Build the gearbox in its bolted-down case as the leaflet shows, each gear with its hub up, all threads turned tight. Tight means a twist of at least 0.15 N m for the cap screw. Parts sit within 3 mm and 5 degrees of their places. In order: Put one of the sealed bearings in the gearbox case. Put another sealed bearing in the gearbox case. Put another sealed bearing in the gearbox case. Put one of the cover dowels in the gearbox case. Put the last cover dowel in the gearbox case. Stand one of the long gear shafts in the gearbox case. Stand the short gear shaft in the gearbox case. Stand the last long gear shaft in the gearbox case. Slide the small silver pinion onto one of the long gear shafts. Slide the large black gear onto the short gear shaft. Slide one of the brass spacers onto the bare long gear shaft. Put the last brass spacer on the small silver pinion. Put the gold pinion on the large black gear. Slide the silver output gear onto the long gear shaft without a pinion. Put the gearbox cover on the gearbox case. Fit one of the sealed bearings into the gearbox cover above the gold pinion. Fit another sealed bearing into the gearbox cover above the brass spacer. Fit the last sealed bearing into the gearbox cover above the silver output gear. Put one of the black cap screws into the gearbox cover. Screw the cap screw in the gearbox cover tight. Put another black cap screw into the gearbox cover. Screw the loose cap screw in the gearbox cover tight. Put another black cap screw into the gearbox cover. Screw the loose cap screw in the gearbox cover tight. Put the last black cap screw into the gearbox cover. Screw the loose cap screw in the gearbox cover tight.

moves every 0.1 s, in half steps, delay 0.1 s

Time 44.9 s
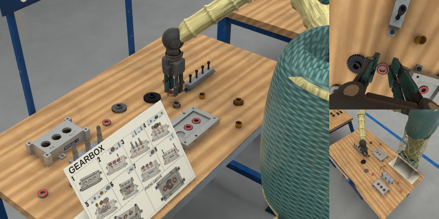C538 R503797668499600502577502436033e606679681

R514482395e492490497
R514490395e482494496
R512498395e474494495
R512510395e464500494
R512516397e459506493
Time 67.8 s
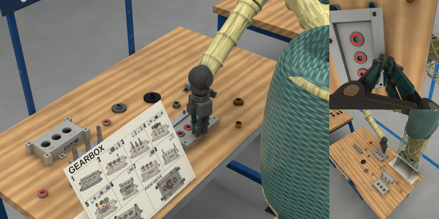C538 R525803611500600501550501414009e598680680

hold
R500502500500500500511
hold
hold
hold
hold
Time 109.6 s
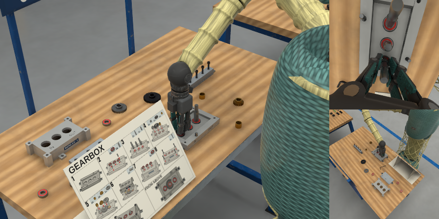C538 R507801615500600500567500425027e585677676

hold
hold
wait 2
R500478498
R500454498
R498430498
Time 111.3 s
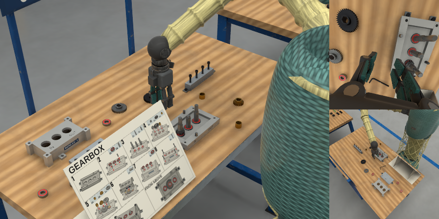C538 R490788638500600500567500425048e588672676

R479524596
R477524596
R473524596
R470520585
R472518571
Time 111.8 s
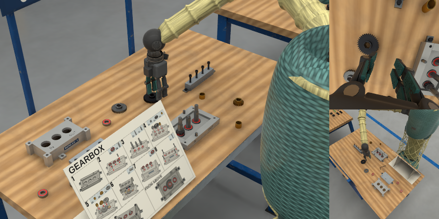C538 R484794664500600500567500426048e588678677

R478514554
R484508536
R492504517
hold
hold
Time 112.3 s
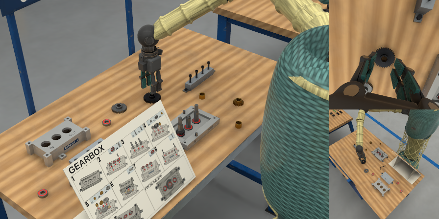C538 R479798678500600500567500425048e584682677

R498498498
hold
hold
hold
R502514500500500500490
R502530500
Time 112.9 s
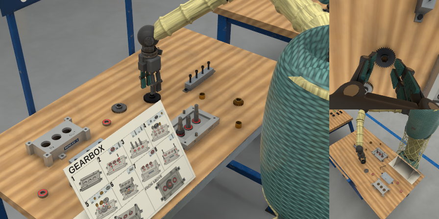C538 R479798678500600501567501425048e584682677

R502538500
R502532502
R500520500
R500512498
hold
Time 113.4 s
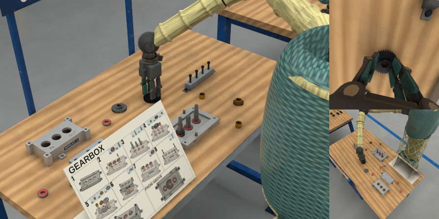C538 R479806678500600501567500425038e582686676

hold
R500498498500500500477
hold
hold
R500500500
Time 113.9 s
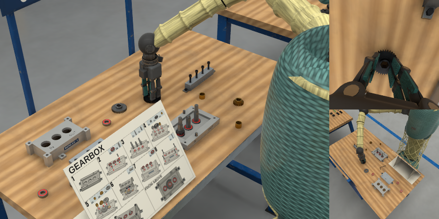C538 R479806678500600501567501425025e582686676

hold
hold
R505482491
R512462481
R525448461
R537444440
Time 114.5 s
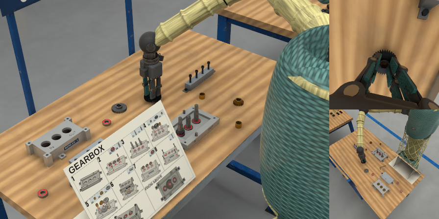C538 R481802675500600501567501425025e586682677

R544442429e545464507
R547442425e549468508
R549442423
R549442423
R551448421
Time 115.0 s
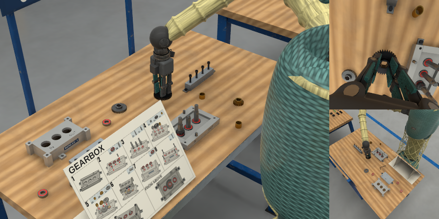C538 R492789658499600501567501425025e596674679

R552454419
R554468416
R556480416498502498500
R551492421e518498502
R544500429
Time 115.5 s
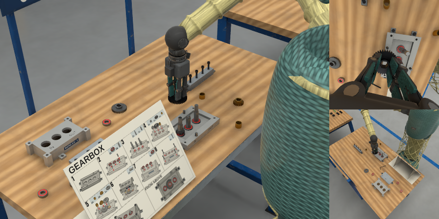C538 R508779635499600501566501425025e607667679

R534506446
R522506462
R512502479
hold
hold
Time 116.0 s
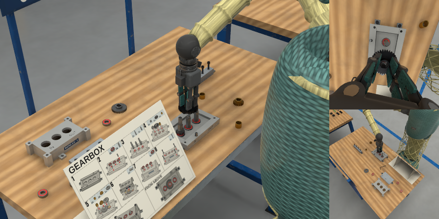C538 R515780624500600501566501425025e607668679

hold
hold
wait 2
R498512498
R498524498500502500500
R500532500
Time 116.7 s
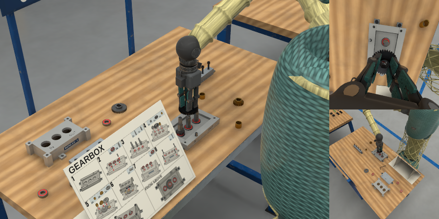C538 R515783624500600500566500425025e605669679

R500530500
R500526498
R500522498
hold
R500502498
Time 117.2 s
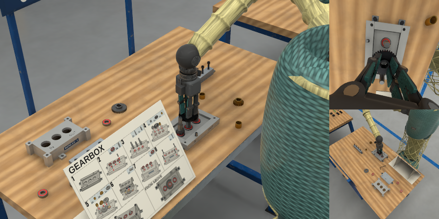C538 R515790624500600500565500424025e603672680

hold
hold
hold
R498500500
R500506500
R500508498
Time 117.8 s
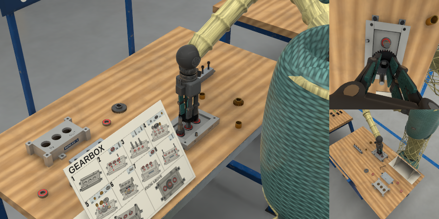C538 R515790624500600500565500424025e603672680

R500508498
R500508498
R500508498500498500500
R500508500
R500508500
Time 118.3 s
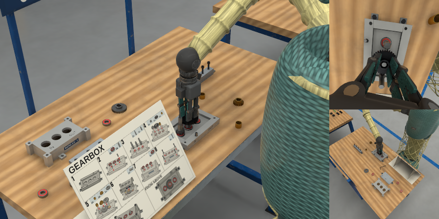C538 R515793624500600500566500425025e601673680

R500506500502498500500
R500506500
R500508498500498500500
R500508498
R500508498
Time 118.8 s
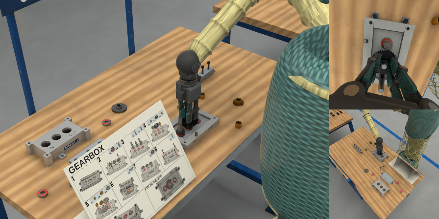C538 R515796624500600501567501426025e600674680

R500508498500498500500
R500508498
R500508498
R500508498e502514502
R500508500e502510502
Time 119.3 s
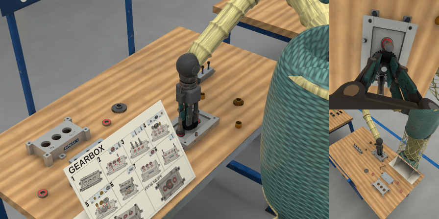C538 R515799624500600501568500427025e599675680

R500508500
R500506498
R500504498
hold
hold
